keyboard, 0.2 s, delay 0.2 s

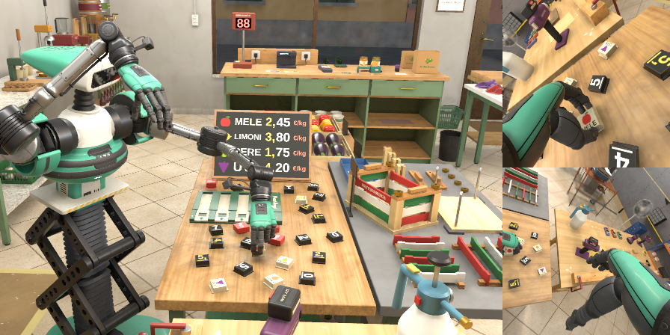R -241 313 1175, 0 100 0, 82 0 -58, 96, tips 15 -12 123, 21 106 124, 4 106 125, -13 107 122, -28 104 102. L 27 737 1305, 0 100 -1, -5 1 100, 32, tips 15 -23 124, 24 -70 125, 6 -69 125, -9 -40 60, -21 -40 54. Base. Camera 775, 1 35 94, 100 -2 0

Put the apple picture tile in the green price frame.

L> d4 r14 w35 q13 x15 thumb -1 2 0 little 0 -1 -1
